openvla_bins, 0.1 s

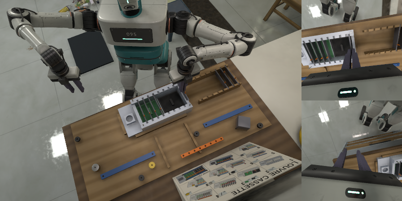R -375 -56 1014, 7 44 90, 100 -5 -5, 40. L 158 -60 989, 8 43 90, 92 -38 10, 4. Base. Camera 1006, -7 -44 -89

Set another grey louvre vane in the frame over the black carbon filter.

128 128 128 128 128 128 79 109 137 128 128 128 128 1 128 128 128
